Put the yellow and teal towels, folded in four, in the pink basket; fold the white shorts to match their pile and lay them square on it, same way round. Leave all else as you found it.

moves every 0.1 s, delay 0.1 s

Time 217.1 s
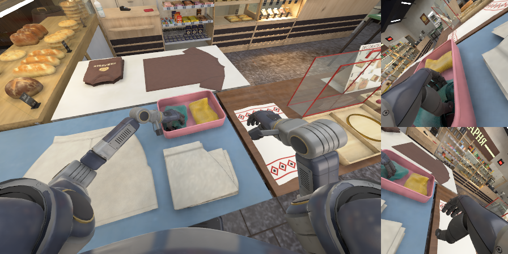C555 R561605318500599517501483599045t515517625i521577625m504577625r488577621l472580609e597619250 L482647355520597513419524446034t515476623i521429625m504423625r487426622l472425609e404612273 E500554

L497500497502497498500t501493498r500506499l500506500
L496500497502497498500t500501501i500505500m500503500r500507499l500506500
L496500498501497498500t500503501i500504500
L496500498501496498500t500503501i500502500m500501500l500503500
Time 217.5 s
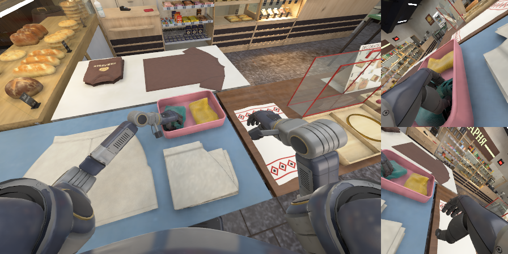C555 R561605318500599517501483599045t515517625i521577625m504577625r488577621l472580609e597619250 L480647354522596517422528443022t515469622i521434625m504429624r487432622l473432609e404615269 E500554

L497500497502496497500t500502501m500501501r500504500l500502500
L496500498502496498500t500502501i500501500m500500501
L498501499499497502500t501502501
L500502500495499506500l500501500
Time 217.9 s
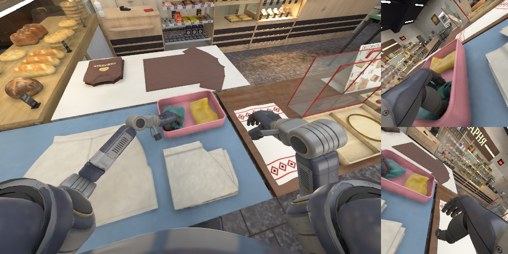C555 R561605318500599517501483599045t515517625i521577625m504577625r488577621l472580609e597619250 L479647354524595520426531440027t514474623i521434625m504430625r487434622l473434609e405617265 E500554

L501502501494500508500r501503499
L501503501494500507500
L501503500496500504500
L500503499498500502500r500502500
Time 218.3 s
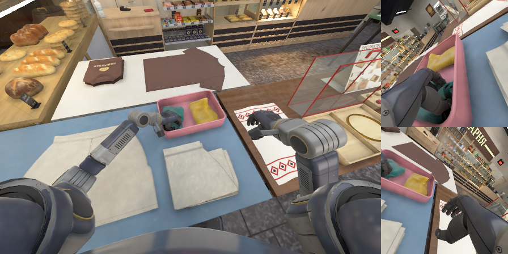C555 R561605318500599517501483599045t515517625i521577625m504577625r488577621l472580609e597619250 L479648354515598513425520437028t515476624i521435625m504431625r488435622l473435609e404613272 E500554

hold
hold
L500500499500500500500
hold
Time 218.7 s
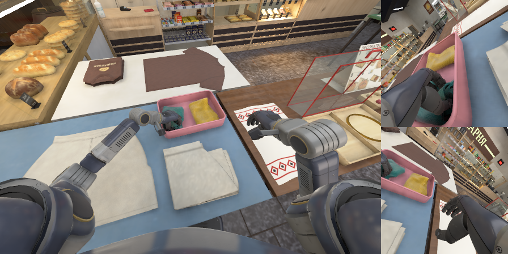C555 R561605318500599517501483599045t515517625i521577625m504577625r488577621l472580609e597619250 L479648354514598512424518437028t515476624i521435625m504431625r487436622l473435609e404613273 E500554

Ll500501500
Lt500499500
L500499499500500500500
hold
hold
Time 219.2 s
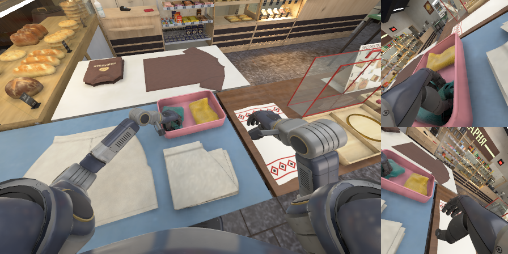C555 R561605318500599517501483599045t515517625i521577625m504577625r488577621l472580609e597619250 L479647354514598512424518437029t515476624i521434625m504431625r487436622l473436609e404613273 E500554

hold
L500499499
hold
hold
hold
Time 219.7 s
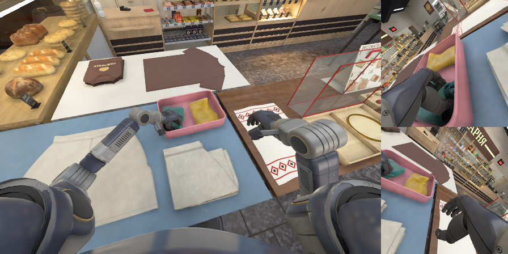C555 R561605318500599517501483599045t515517625i521577625m504577625r488577621l472580609e597619250 L480647354514598512424518437029t515476624i521434625m504431625r487436622l473436609e404613273 E500554

hold
L499503498501500498500t500501500i500498501m500497501r500499500l499497500
L499506498502500497500t500514502i500485503m500485502r500484503l498483501
L501505499500502499500t500529500i500467501m500475502r500469502l497472499
L503503500498505501500t500533498i500464498m500471501r500466500l500467493
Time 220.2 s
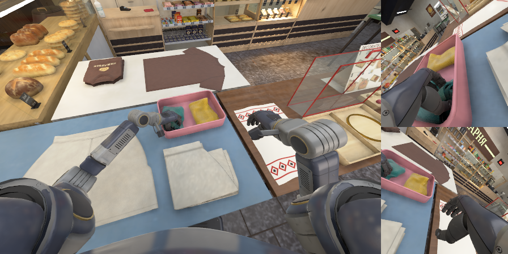C555 R561605318500599517501483599045t515517625i521577625m504577625r488577621l472580609e597619250 L480648354517598514425522438041t515481625i521427627m504422626r487428624l471426611e405614271 E500554

L503504500498505502500t501533495i500471495m500474498r501473497l501481494
L502505501498504502500t501528493i500486496m500483497r500482496l503490495
L502505500499504502500t502521493i500497499m500493498r500492498l501494497
L502504499499504502500t501515494m500500499l500494497
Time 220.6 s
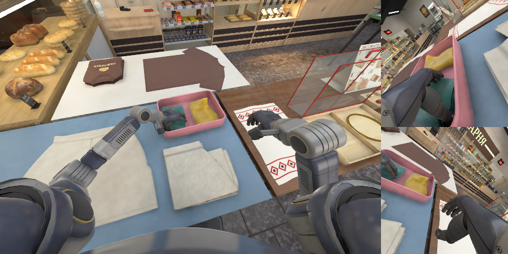C555 R561605318500599517501483599045t515517625i521577625m504577625r488577621l472580609e597619250 L481648354514599509419516443096t515516621i521392623m504392625r488393621l473401605e405611276 E500554

L502502499499504501500t501508496m500502500l499495497
L502501500500503500500t501502499
L503500500500503501500t503498501
L503500500t503495503
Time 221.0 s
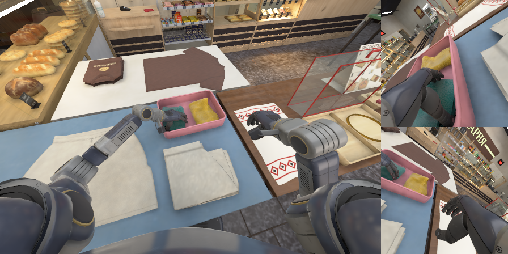C555 R561605318500599517501483599045t515517625i521577625m504577625r488577621l472580609e597619250 L482649354512599507416514447096t516522618i521394624m504393625r488393621l473399604e405609279 E500554

L503500500500502501500t502493503
L503499500500502501500t501491503
L503500500500502500500t499490503
L503500500499502500500t499491503
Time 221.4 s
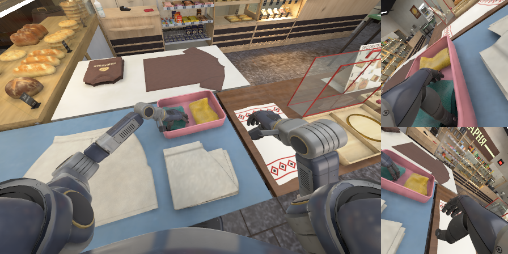C555 R561605318500599517501483599045t515517625i521577625m504577625r488577621l472580609e597619250 L483649355510599506415512449096t519516621i521394624m504393625r487393621l473399604e406608281 E500554

L503500500499502500500t499492502
L504500501500502500500t500493502
L503500500t500493501
L503501500500501501500t500495501
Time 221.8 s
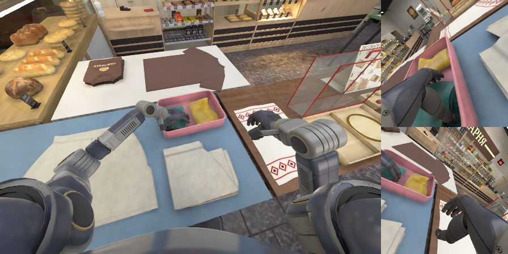C555 R561605318500599517501483599045t515517625i521577625m504577625r488577621l472580609e597619250 L485648355509599505413510452096t517509623i521394624m504393625r488393621l473399604e407607283 E500554

L503501500500502501500t500495501
L503500500t500498500
L503500500500501500500t500500499
L504500500500501500500t500501499
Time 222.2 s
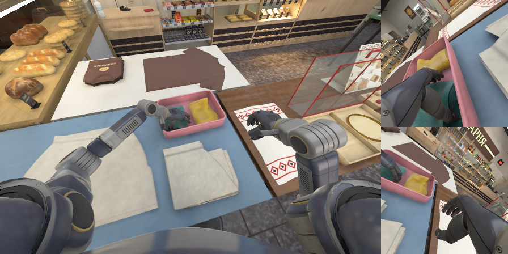C555 R561605318500599517501483599045t515517625i521577625m504577625r488577621l472580609e597619250 L486649355508600504412509453096t517507623i521394624m504393625r487393621l473399604e408606285 E500554

L504500500
L503500500500501500500
hold
hold
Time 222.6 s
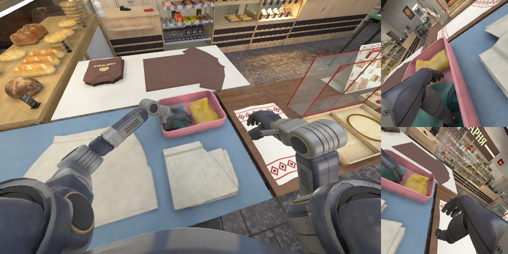C555 R561605318500599517501483599045t515517625i521577625m504577625r488577621l472580609e597619250 L487649356507600503411508455096t518509622i521394624m504393625r487393621l473399604e409606287 E500554

hold
Lt499500500
hold
hold
hold
Lt499499500
hold
hold
Lt499500500
hold
Lt498500500
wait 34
L500496499
L500492499
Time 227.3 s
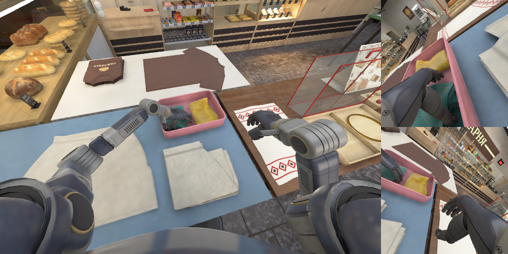C555 R561605318500599517501483599045t515517625i521577625m504577625r488577621l472580609e597619250 L487648356508600503411508455096t515509622i521394624m504393625r488393621l472397603e409606287 E500554

L500488500t500501501
L500485500t500503501e497492505
L501484499e496491506
L501484499t500502500
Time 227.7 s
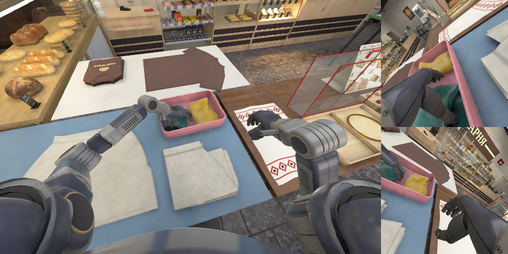C555 R561605318500599517501483599045t515517625i521577625m504577625r488577621l472580609e597619250 L487643356508600503411508455096t515511623i521394624m504393625r487393621l472397603e408604288 E500554

L501485499
L501487499
L500491499
L500494499
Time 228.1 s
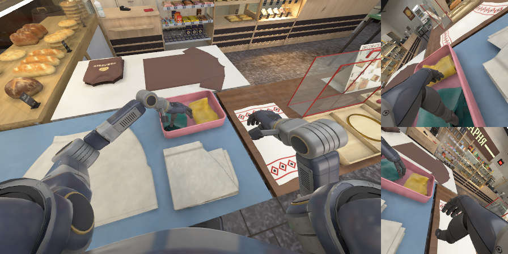C555 R561605318500599517501483599045t515517625i521577625m504577625r488577621l472580609e597619250 L488637356508600503411508455096t515512623i521394624m504393625r487393621l472397603e407601290 E500554

L500496499
hold
hold
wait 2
L499500499501499500500t500492501i500513501m500510500r500509500l500507504
